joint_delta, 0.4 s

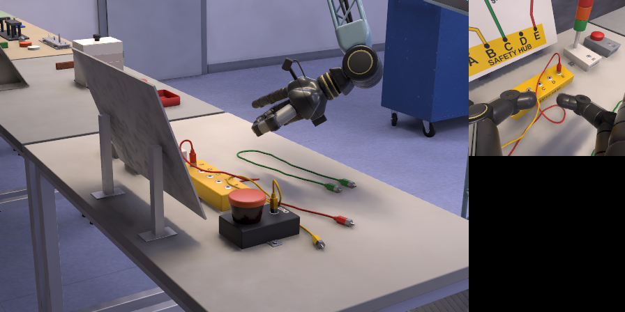R joints -11 73 37 106 46 -78 63, 741 342 151, 84 -17 -52, -25 -97 -8, 28, tips 0 -27 157, 30 124 157, 0 25 160, -30 125 157. Torso joints 714. Camera 1031 1958 647, -14 -94 -33, -99 15 0

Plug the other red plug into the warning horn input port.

R507501644412805559393499t500500500i500499501m500500500r500500500
